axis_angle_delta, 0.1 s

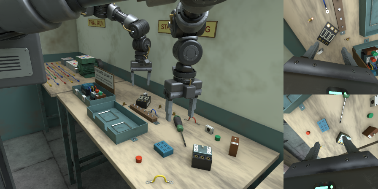R 505 -297 982, 0 0 -100, 99 -13 0, 74. L 596 152 949, 0 1 -100, -92 38 1, 74. Camera 125 -730 1272, 44 82 -36, 88 -47 2

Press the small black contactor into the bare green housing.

right position: 2.9 -4.2 -3.8; rotation: 0.00 -0.01 -1.00 21.4
left position: 0.6 -1.7 -3.9; rotation: -0.01 -0.03 -1.00 17.9
